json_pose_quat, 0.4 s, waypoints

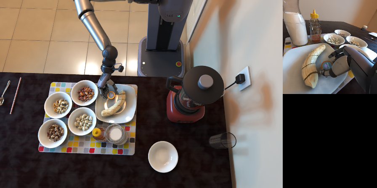R 521 -304 46, 50 38 -78, 60 -80 -1, 29, tips 13 10 105, 12 68 105, 5 36 62, -9 34 55. Camera 786 -143 915, -30 -1 -95, -3 100 0
{"arm": {"position": [0.521, -0.304, 0.046], "rotation": [0.109, -0.895, -0.295, -0.315], "gripper": 0.029, "thumb": [0.013, 0.010, 0.105], "index": [0.012, 0.068, 0.105], "middle": [0.005, 0.036, 0.062], "ring": [-0.009, 0.034, 0.055]}}

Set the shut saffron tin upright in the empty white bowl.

{"arm": {"position": [0.521, -0.305, 0.041], "rotation": [0.111, -0.886, -0.318, -0.318], "index": [0.013, 0.068, 0.105], "ring": [-0.009, 0.034, 0.056]}}
